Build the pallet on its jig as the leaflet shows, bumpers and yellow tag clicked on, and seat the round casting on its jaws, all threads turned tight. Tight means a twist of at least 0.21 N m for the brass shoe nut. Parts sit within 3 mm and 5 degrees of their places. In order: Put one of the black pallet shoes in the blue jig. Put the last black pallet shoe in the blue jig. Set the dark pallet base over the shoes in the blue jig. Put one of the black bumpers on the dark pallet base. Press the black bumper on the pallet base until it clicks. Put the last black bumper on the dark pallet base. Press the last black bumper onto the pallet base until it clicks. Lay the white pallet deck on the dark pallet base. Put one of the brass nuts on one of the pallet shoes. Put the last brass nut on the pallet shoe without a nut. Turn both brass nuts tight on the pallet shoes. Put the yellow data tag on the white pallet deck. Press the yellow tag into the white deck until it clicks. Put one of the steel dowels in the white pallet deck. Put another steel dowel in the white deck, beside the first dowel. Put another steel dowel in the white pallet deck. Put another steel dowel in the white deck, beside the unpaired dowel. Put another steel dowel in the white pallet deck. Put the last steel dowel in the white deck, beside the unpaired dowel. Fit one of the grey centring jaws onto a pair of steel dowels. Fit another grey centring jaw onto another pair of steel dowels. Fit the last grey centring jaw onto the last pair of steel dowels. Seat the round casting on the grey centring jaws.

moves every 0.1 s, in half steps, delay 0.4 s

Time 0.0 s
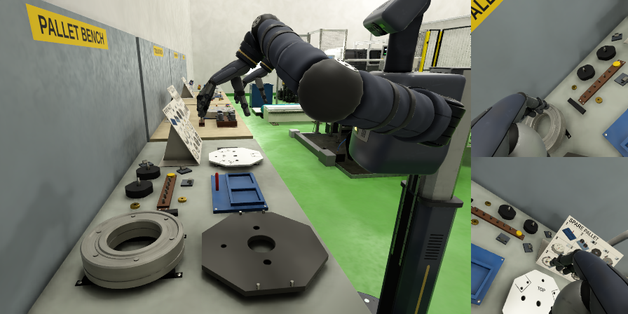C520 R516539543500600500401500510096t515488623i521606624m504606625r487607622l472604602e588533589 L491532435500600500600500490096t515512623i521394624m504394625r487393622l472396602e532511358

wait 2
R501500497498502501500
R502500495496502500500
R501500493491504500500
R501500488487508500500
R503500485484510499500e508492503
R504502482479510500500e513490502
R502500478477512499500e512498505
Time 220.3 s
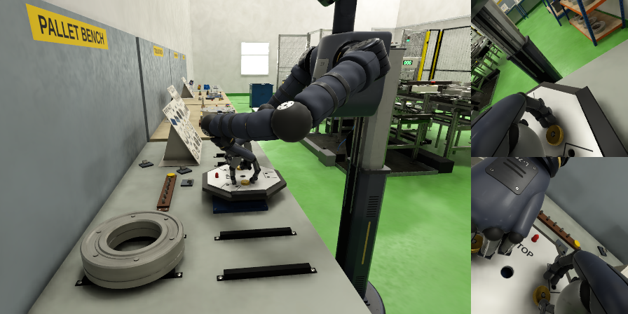C520 R503596505500600500401500485036t515523624i524574625m506573625r490541564l479539558e537566587 L506597470500600500403500475047t514488624i524427625m506427625r490460566l479461559e530534410

Rt498508500 Lt499507502i501494501m500494502r500500501l500500501
Rt498508500 Lt499510502i500492501m500491503l500500502
R498502501 Lt499511502i500491501m500490503
Rt499505499 Lt500505501i500497501m500496501l500500501
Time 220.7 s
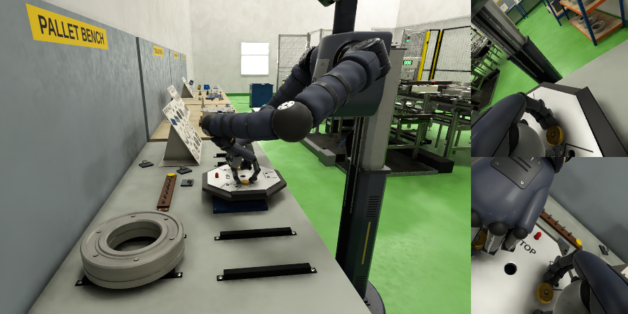C520 R503597505500600500401500485044t516514625i523573625m506573625r490541566l478539559e538566587 L506597470500600500403500475025t516473623i523433624m506433623r490460565l479461558e530534410

R498502501500490500500t499504499 L500500500500490500500t500501500i500501500m500499500
R498502501500476500500 L500502500500474500500t500498500m500501500
R498502501501460502500 L500502500500460500500
R500502500500450500500t500501500e482468548 L500500500500450500500t501498500
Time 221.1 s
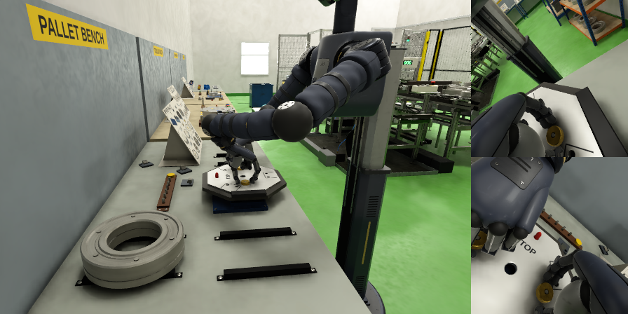C520 R504596505500600500401500485038t515520625i523573625m506573625r490541566l478539559e538566587 L506597470500600500403500475038t515480625i524426625m506427625r490460566l479461559e530534410

R498502501500444500500 L499502498500444500500
R498502501500442500500t499499500 L497502499500444500500
R501502502500458500500t499498500 L500500500501458502500
Rt499497501
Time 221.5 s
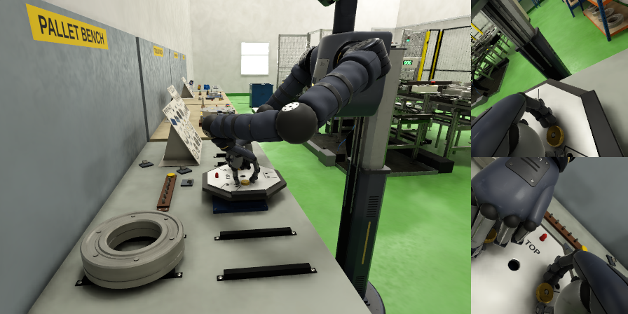C520 R503597505500600500405500468034t515524624i523573625m506573625r490541566l478539559e537564592 L506597470500600500409500458039t514480625i524427625m506427625r490460566l478461559e533534407

R500500500499496498500
Lt500498500m500501500
Rt500508500i500492500m500491500 Lt500490500i500508500m500510500
Rt501505500i500489500m500489500 Lt500488500i500511500m500512500
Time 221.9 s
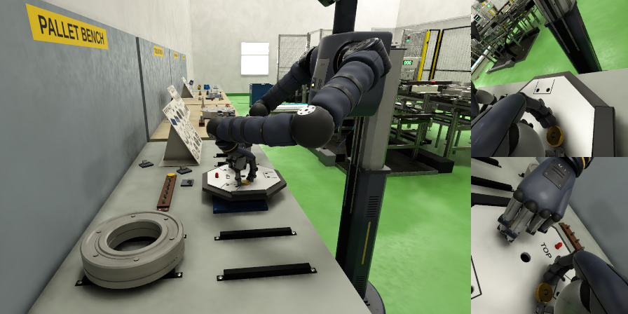C520 R503597505499600500424500435034t515524624i523573625m506573625r490541566l478539559e533557601 L506597470500600499431499427037t515479625i524427625m506427625r490460566l478461559e540535400

R500502500t500506499i500489500m500490500 Lt500494499i500511500m500506499
Rt500501500i500501500m501500500 L500502500t500500499i500502500m500501499
Rt502520494i499493497m500493496r500500499l500501499 Lt502480494i499507498m499509496r500500499l501500499
Rt504536486i498486495m499486493r500500497l501501497 Lt504465486i498514494m499516493r500500497l501500497
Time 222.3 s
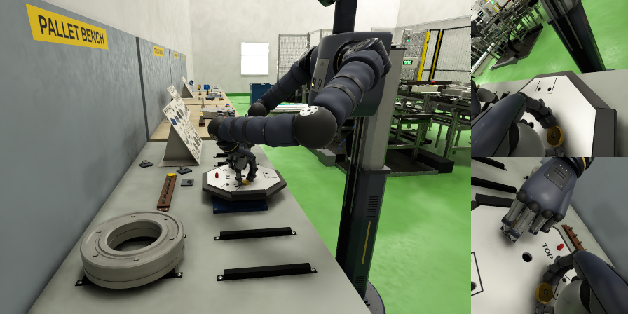C520 R503597505500600500425500434033t515523625i524572625m506571625r490541566l478539559e533556601 L506597470499600500432499426033t515477625i524429625m506429626r490460566l478461559e541535400

Rt506545477i497479492m499480490 Lt505460482i497518493m499519491
Rt506543478i497479492r500500497 Lt505459481i497519493m499519491r500500497
R500502500501514502500i497478491m499479490r500500497l500500498 L500500500500512500500t506458479i496520492m499520490r500500497l501499497
R499502498500534500500l500500498 L501500502500534500500t506458479e474494520
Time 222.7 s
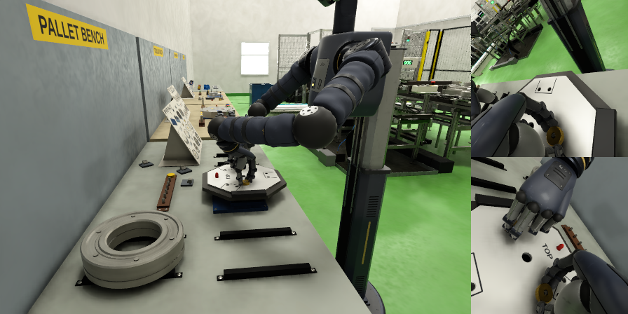C520 R503597505500600500425500434024t515526625i524566625m507565625r490541566l478539559e533556601 L506597470499600500432499426024t515474625i524435626m506435625r490460566l479461559e540535400

R499502498500546500500t505542479i496479492r500500497l500500498 L501500502499546498500t506460481m502519491r500500497
R500500500500550500500t507540481i495482494m498480491r500500497l501501498 L501500502499550498500t503462482i498520492m503516492r500499497l500500498
R498500501501552502500t510537483i495484494m498480491l500501498 L502502499499552498500t500464484i498520493m502515493l500500498
R496502502501552502500t512534485i496485495m498481491r500501497l500501498e511524456 L504502495499552498500t495466485i498520493m500513494r500499497
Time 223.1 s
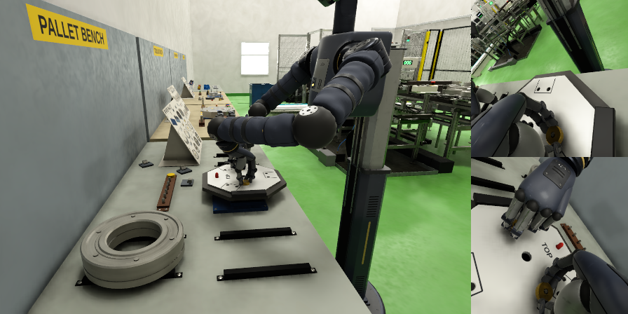C520 R503597505500600500422500437021t515529624i525565625m508565625r490541562l479540556e533557601 L506597470499600500430499429020t515471624i524435625m504437625r490460562l479461556e540535400

R497502504501552502500t514532487i497486495m498482492l500501498 L505500493499552498500t491467486i498519493l500499498
R497502504501552502500t516530489i497487496m498483493 L505500493497552499500t488469487m501510495r500499498
R500502500500540500500t516529489m499487494r500501499l500501499 L503500492497540499500t485470488i499518494m501508496
Rt517527490i496486495m501490496 L501502493t484471488r499498499l500499500
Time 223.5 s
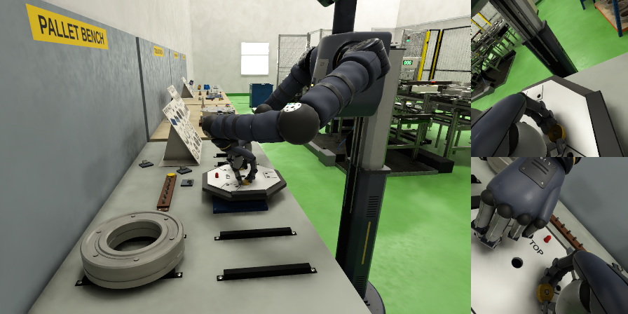C520 R504597505500600500405500468019t508530623i525563625m507566625r490541559l479540553e537564592 L506597471499600500409500458020t524471624i523433625m505439624r490459559l479460553e533534407

R501502493t516525491m501494498r499501499 L501504493500506500500t483471488l500499500
R500502491500502500500t516523492r499501499 Lt499478491i498512496m501511494
hold
Rt514522493i497485495 L494508492t511494498i498506498m500507496
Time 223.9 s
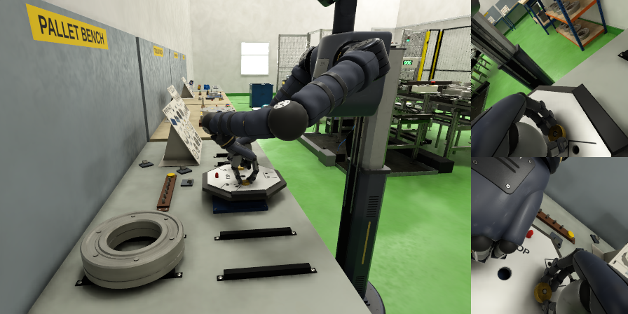C520 R503597506500600500400500502016t508531623i525565625m505560623r490542557l478541551e539569583 L506596471500600500400500491018t526470624i524434625m505440625r490458556l479459551e528534413

Rt508510498i498492498m500497499 Lt503501501i500502500m499504498r500500501l500500501
Rt500499500i500499500m500500499 Lt501513505i500495502m500496500r500500503l501501504
Rt500499500i500502500m500502500 Lt500526507i501488502m500488501r500502507l501502506
Rt501498500i500503500m500503500 Lt500528507i501486503m501486502r500502508l501502506
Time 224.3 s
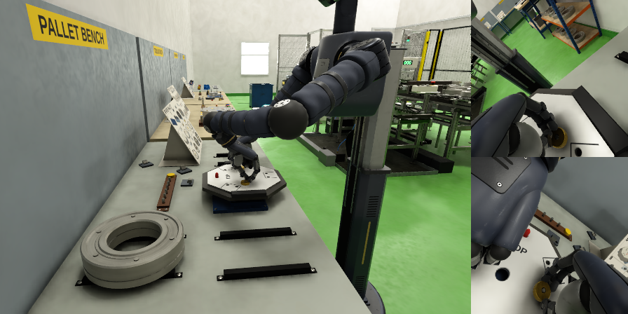C520 R503597506499600500400499505016t510532623i525566625m506561624r490543556l478542551e539569582 L507596471500600500400500494000t513449617i523442622m506442623r490457556l478458551e528534413

Rt502497500i500504500m500504501 Lt500533507i501486502m500489502
Rt504491500i500508500m500509501r500498502l500499502 Lt501537507i500494501r500501503l500501503
Rt505491500m501510501r500499504 Lt502541506i500499500r500500502
Rt504494501i499503500m501510501r501497505l501498506 Lt502544506
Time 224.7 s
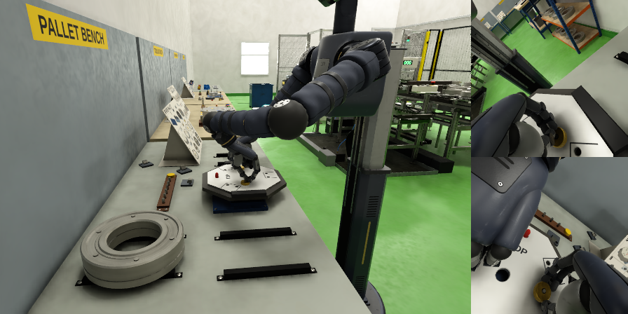C520 R503597506499600500400499505019t508530623i525567626m506561623r490543556l478542551e539569582 L507596471500600500400500494000t515452618i523438624m506438623r490458559l479459554e528534413

Rt503498501i499499500m501503501r500499506l501499503 Lt502538503
Ri499499500 Lt499499501
Rt503502500i500499500m500498500r500501503l501499503 Lt499484500
Rm500498500r500500502 Lt499481500i500501500
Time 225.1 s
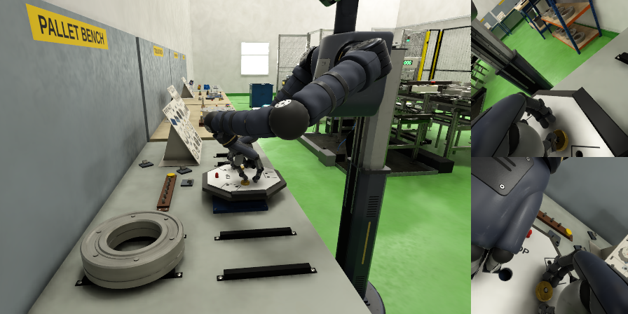C520 R504597505499600500400499505035t511522624i525574626m506570625r490541558l478541552e539569582 L508595471500600500400500494025t515466621i524426626m506427625r490460565l478461559e528533413

Rt503502500r500500502 Lt499489499
Rr500500502l500500502
Lt500498500
Rt503502500
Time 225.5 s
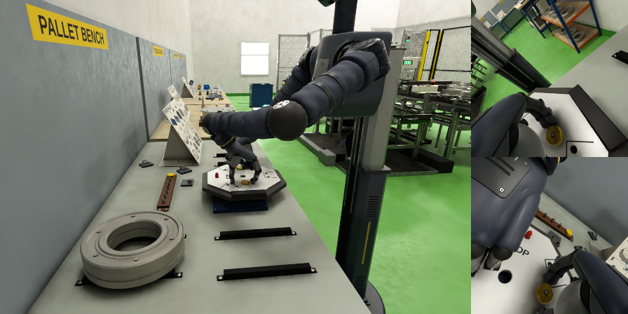C520 R503597505500600500400500505038t513520624i524573625m507574625r490540563l479540556e539569582 L506597470500600500400500494049t516491625i524427626m506427625r490459566l478461560e528534413

R500502500500490500500 L500502500500490500500t500499500
R500502500500474500500 L500502500500474500500
R497502499500454500500e484476547 L500500500500454500500
R498502501500434500500 L500502500500436500500e531500459
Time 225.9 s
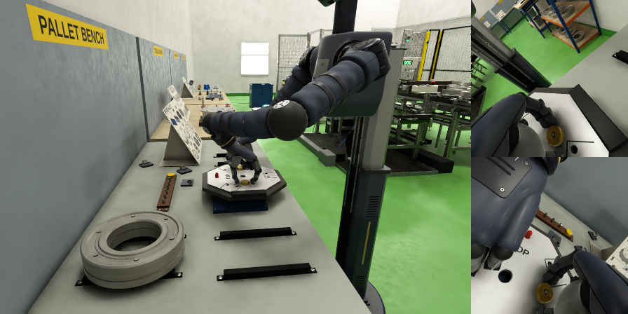C520 R503597505500600500400500505037t514520624i524573625m506573625r490540566l479539560e539569582 L506597470500600500400500494038t515480624i524427626m506427625r490459566l478461560e528534413

R499502503500424500500 L500502500500426500500
R501502502500422500500t499500500 L500500500500422500500
R501502502500420500500t498500500i500501500e475444560 L500500500503420501500
R501502502500420500500m500501500 L499502498503420501500
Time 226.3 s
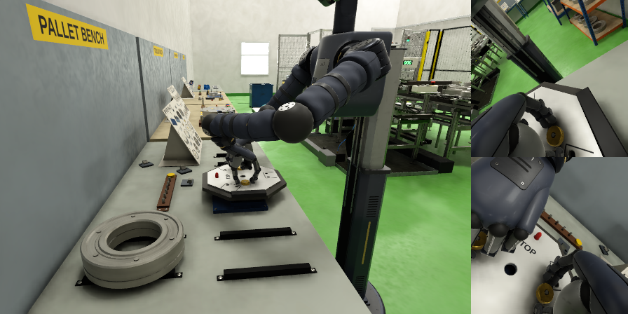C520 R503597505500600500402500479035t518522624i524572625m506572625r490540566l479539560e537566587 L506597470500600500405500468037t515479624i524427626m506427625r490459566l478461560e531534410

R498502501499442498500t497499500 L499500498500442500500
R498502501497474499500 L500500500501476502500
hold
Rt499500500i500499500m500499500 L500500500500500500500i500502500m500501500
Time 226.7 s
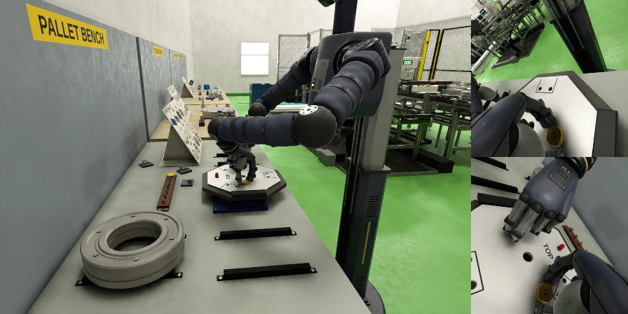C520 R503597505499600501431500428035t517522624i524573625m506572625r490540566l479539560e532556601 L506597470500600500440500420037t515479624i524427626m506427625r490459566l478461560e540535399

Rt500508500i500491500m500491500 Lt500491500i500510500m500509500
Rt500511500i500488500m500488500 Lt500489500i500512500m500512500
Rt500502500i500499500m500499500 Lt500489500i500506500m500507500
Rt501513496i499496498m500495497r500500498l500500499 Lt500501500
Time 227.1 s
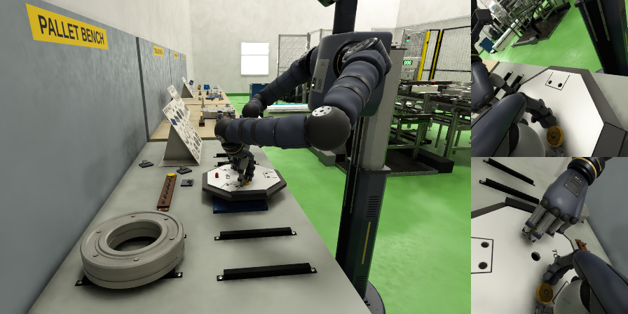C520 R503597505499600500446499416036t515522624i524573625m506573625r490540566l479539560e529551605 L506597470500600500455500411037t515479624i524427626m506427625r490459566l478461560e546534395

Rt503529489i498488496m499488494r500500497l500500497 Lt502482494i498511496m500508496r500500498l501500499
Rt505543479i497479492m499480490l501500497 Lt504467486i497519493m499516492r500500497l501500497
R499500498500514500500r500500497 L500502500500514500500t505460481i497522491m499519490
R499500498500534500500t505541479i497479492m499480490r500500497l501501497 L500502500500534500500t505459480i497523491m499519490r500500497l501500497
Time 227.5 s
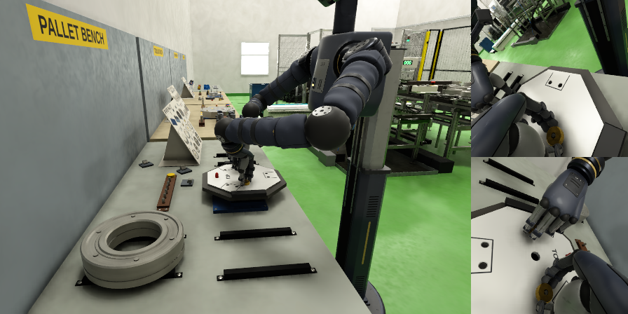C520 R503596505500600500446499416026t515526625i524567626m507567626r490540566l479539560e529550605 L506596470500600500455500411024t515474625i524435626m506435626r490459566l478461560e546534395

R497500499500546500500 L501500502500546500500t505459480m500520491r500500497l501499497
R498500501500550500500m498479490r500500497 L501502502500550500500t503460481i495523491m500519491e464496530
R498500501501552502500t511541479r500500497l500500498 L503502501499552498500t500463483i493520492m500518492r500500497l500500498
R496502502501554502500 L504502498499552498500t496467486i493519493m499515493l500500498
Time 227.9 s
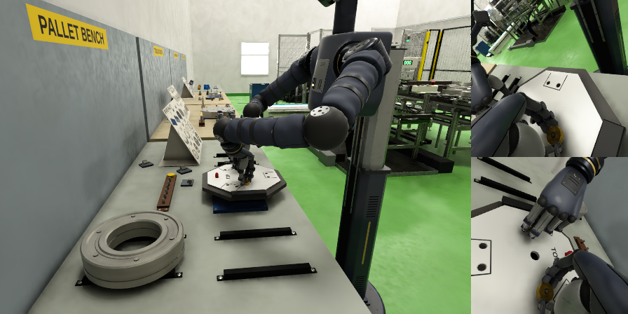C520 R503597505500600500440500420021t514529624i524565625m507566624r490540563l479539557e530551605 L506597470499600500449499414021t516472624i525436626m506437625r490460563l479461557e545535396

R495502503501554502500t516538481i496482493r500501497l500500498e510530459 L503504496499552498500t493470488i495518493m499513494r500499497l500500498
R499508503502552499500t511531485i497484494m501482492l500501498 L503506496499552498500t491476491i497518494m500510495r500499497l500499498
R499510503502538499500t512530486i497485495 L502510495499538498500t496480492i498514495
R501510502502518499500t511528487i497486495m501484493r499501499 L502510495499518498500t495482493i498513496r500499498l500499499
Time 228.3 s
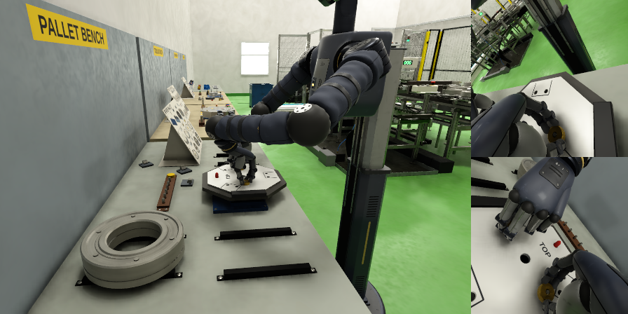C520 R504596505500600500415500447018t506532622i525563624m505566625r490540559l479540554e534559599 L506596471499600500421499439019t523471624i525436626m506438625r490460560l479461554e538534402

Rt511524490i497489496m500486494l500501499 Lt494483494i498512496m501507496l500499499
Rt510520492i498491497m499488495r500501499 L501510493r500499499
Rt509515495i498493498m499490496 Lt495484494
Rt509512497i499496499m499492497r500501500l500500501 Lt495487496i499510497m501504497r500499500l500500501
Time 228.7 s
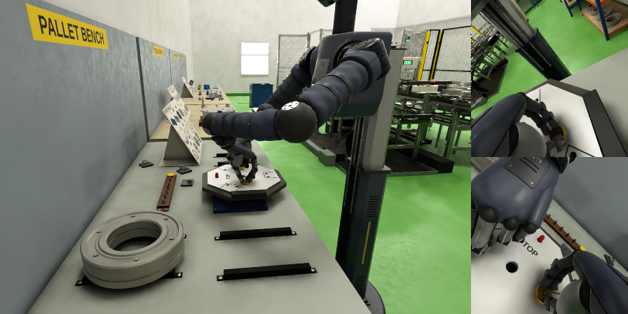C520 R503595505499600499403499475008t507538621i524560624m506563624r490541557l478541551e536564591 L506595471499600500406499465013t524466622i523437625m505440625r490459557l479460552e532534408

Rt508500500i499503500m500501499r500499502 Lt493498500i500501499m501496499r500502502l501502502
R502512499t508486502i500511501m500509500r500499506l501498505 Lt491510502i500493500m501489501r500502506l501502505
Rt508482503i501513502m500511501l501497508 Lt491514502i500490500m501487501l501502507
Rt509479504i500514502r500499504 Lt491516501i501489500
Rt510478504i500506501r500500502 Lt491518502i501495500m500495500r500500502l500500503
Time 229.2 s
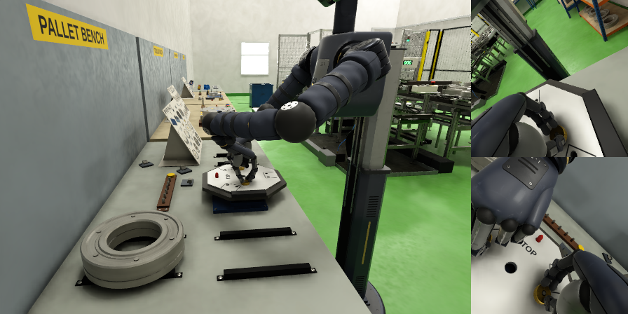C520 R503595505498600499403498477008t507537622i524560624m506563625r490542556l478542551e536565590 L506595471499600500406499466014t525466622i523436625m505440624r490458556l478459551e532534408

Rt506486501i499501500r500500502 Lt497507500r500500502l500500502
Rt502495500r500500502 Lt501500500r500500502
Rt500499500i500499500r500500502 Lt502497500r500500502
Rt498504500r500500502 Lt502497500r500500502
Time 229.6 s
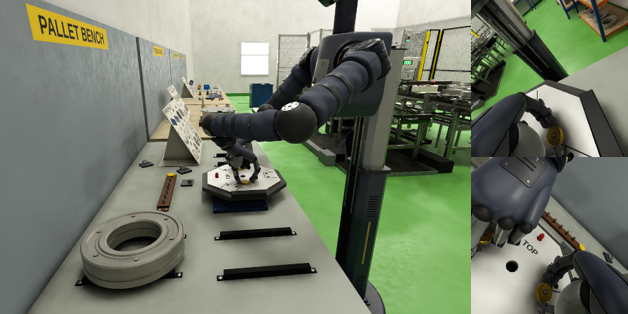C520 R503597505500600500403500476036t515522624i524574626m506573625r490541562l479539559e536565590 L506597470500600500406500466038t515479624i524426625m507427625r490460562l479461558e532534408

Rt498508499i500497499m500498499
Rt498515498i500494499m500494498r500500498l500501498
Rt500520496i499491498m500491497l501500497
Rt499499501i500502501m500502501r500500501l500500501
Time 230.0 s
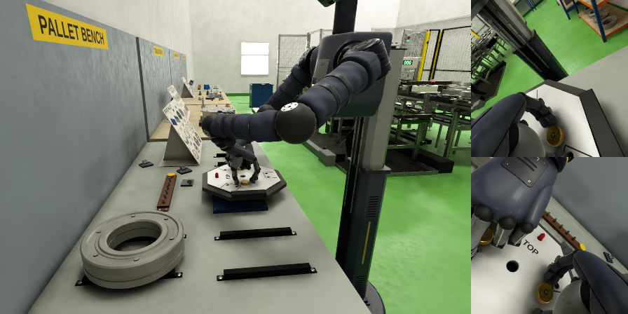C520 R503597505499600500403499477045t518514625i524574626m506574626r490541565l479539559e537565590 L506597470500600500406500466041t514482624i524426625m506426625r490460565l479461560e532534408

Ri500505501l500500502
R498494501t499491502i501507501m500507502l500500502 L500494500
R500486500t499494501i501503500m500501500 L500486500
R492470502t500492500i500507500m500506500 L498468496500494500500
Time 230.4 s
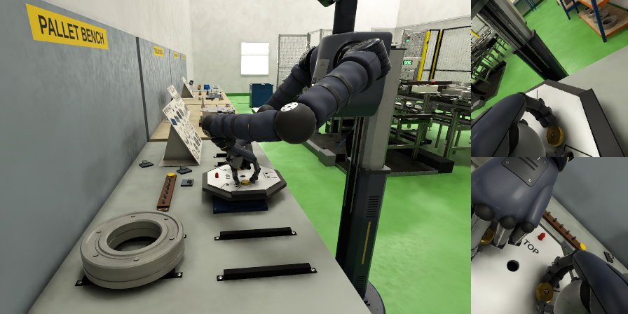C520 R503597505500600500403500477025t516527623i523568624m506567623r490541563l479539557e537565590 L506597470500600500406500466040t515481624i524426625m506426625r490460566l479461560e532534408

R480456504t500495500i500505500 L500450491500484500500
R453458509 L497446481500470500500
R422474514e469470510 L495452469500454500500e531472452
R404492519e471468513 L491462462502446499500e544472445
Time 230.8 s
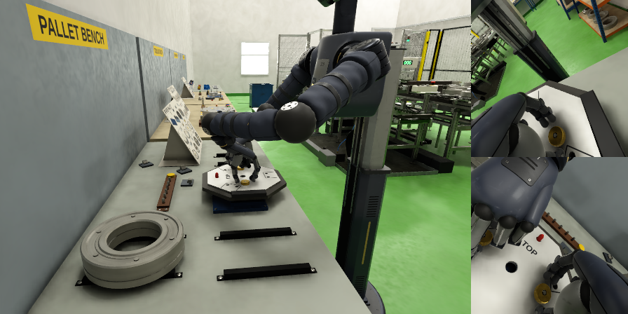C520 R503595505500600500403500477040t515518625i524574625m506573625r490541566l479539560e536565590 L506594470500600500406500466040t515481624i524426625m506426625r490460566l479461560e532534408

R396504521e476472510 L493472461502444499500
R394512522500498500500e479476507 L494478463500444500500
R395514524498498501500e478478500 L494480463500444500500
R397516523498498501500e479478495 L492480463500444500500
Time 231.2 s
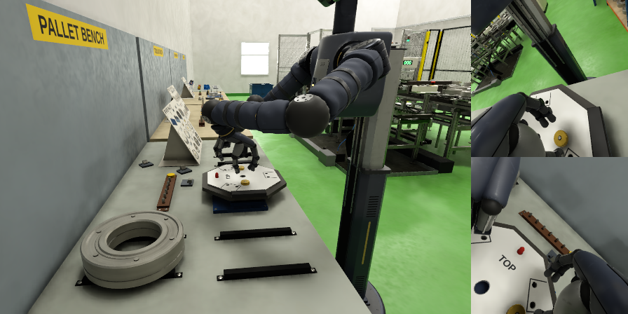C520 R490587507500600500403500476050t515514625i524579625m506579625r490541566l479539560e531560590 L505583465499600500419499442040t515481624i524426625m506426625r490460566l479461560e536529400

R396520521e477478487 L494482463500444500500
R396522521 L494486463502444499500
R398522520 L495486464502444499500
R406520518 L492484463500444500500
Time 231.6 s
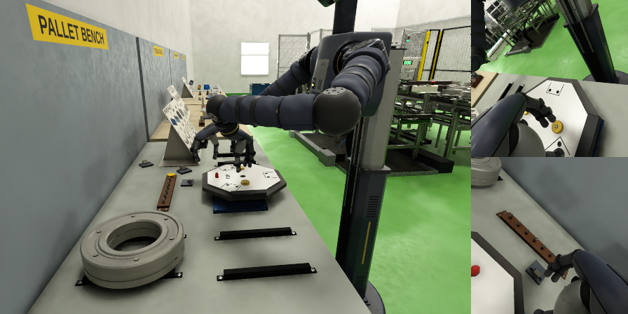C520 R467590512500600500403500475050t515514625i524579625m506579625r490541566l479539560e525554591 L504578456500600500451500413040t515481624i524426625m506426625r490460566l479461560e547524389

R419518518499498503500 L494486463500444500500
R439514514 L493486461500444500500
R459510508 L494484458500444500500
R480506504 L494484454500446500500
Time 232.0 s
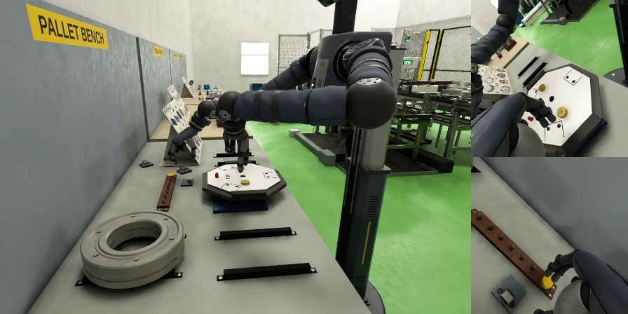C520 R444594516501600500403501475050t515514625i524579625m506579625r490541566l479539560e520549586 L502574448500600500492500400040t515481624i524426625m506426625r490460566l479461560e560520381

R492502502 L492484450501448502500
R499500498500500500500 L493484456499456503500
L494488467498470501500
L495494478500484500500
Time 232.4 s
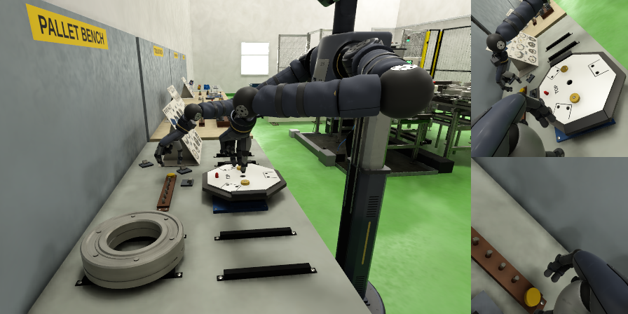C520 R432597519500600500403500474050t515514625i524579625m506579625r490541566l479539560e516546579 L501571439501600500535500406040t515481624i524426625m506426625r490460566l479461560e572514376

L497498490500492500500
hold
hold
R501500502
